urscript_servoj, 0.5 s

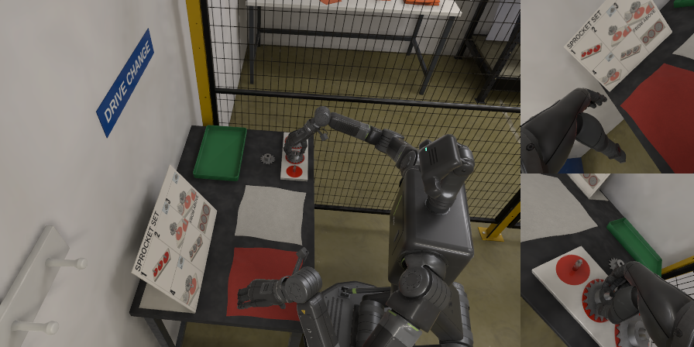R joints 18 59 -2 90 75 -70 -25, 471 -458 887, 0 0 -100, 90 43 0, 30, tips 16 23 124, 21 67 126, 4 68 125, -12 62 122, -28 63 110. L joints 42 54 -14 126 55 -102 38, 429 301 1029, 0 0 -100, -100 0 0, 96, tips 15 12 123, 21 -106 124, 4 -106 125, -13 -107 122, -28 -104 102. Torso joints 294. Base. Camera 335 728 2073, 16 -65 -75, -97 -26 1
servoj([0.3172, 1.0373, -0.0334, 1.5694, 1.3141, -1.2268, -0.4412]) # right
rq_move(176) # right
set_thumb([0.016, 0.023, 0.124]) # right
set_index([0.021, 0.067, 0.126]) # right
set_middle([0.004, 0.068, 0.125]) # right
set_ring([-0.012, 0.062, 0.122]) # right
set_little([-0.028, 0.063, 0.110]) # right
servoj([0.7263, 0.9466, -0.2515, 2.2043, 0.9529, -1.7880, 0.6596]) # left
rq_move(0) # left
set_thumb([0.015, 0.012, 0.123]) # left
set_index([0.021, -0.106, 0.124]) # left
set_middle([0.004, -0.106, 0.125]) # left
set_ring([-0.013, -0.107, 0.122]) # left
set_little([-0.028, -0.104, 0.102]) # left
set_torso([0.294])
set_base([0.000, 0.000, 0.0000])

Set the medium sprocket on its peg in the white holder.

servoj([0.3176, 1.0365, -0.0349, 1.5679, 1.3131, -1.2267, -0.4419]) # right
rq_move(154) # right
set_thumb([0.016, 0.018, 0.124]) # right
set_index([0.021, 0.073, 0.126]) # right
set_middle([0.004, 0.073, 0.125]) # right
set_ring([-0.012, 0.068, 0.122]) # right
set_little([-0.028, 0.069, 0.110]) # right
